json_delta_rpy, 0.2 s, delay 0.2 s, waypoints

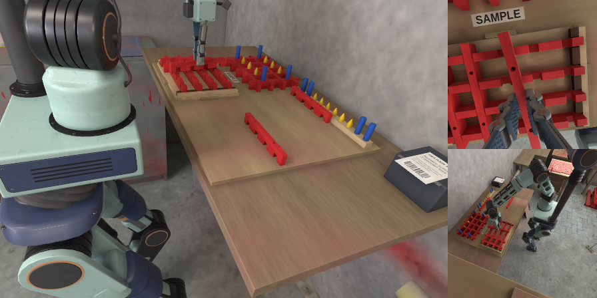R 354 377 958, 1 -1 -100, 12 -99 1, 13. Base. Camera 64 -506 1273, 35 73 -59, 93 -36 10

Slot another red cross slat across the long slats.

{"arm": {"position": {"x": -1.0, "y": 22.8, "z": 0.7}, "rotation": {"roll": 0.2, "pitch": -0.2, "yaw": -5.0}, "grip": 0.00}, "base": {"forward": 0.0, "left": 0.2, "turn_left": 0.0}}
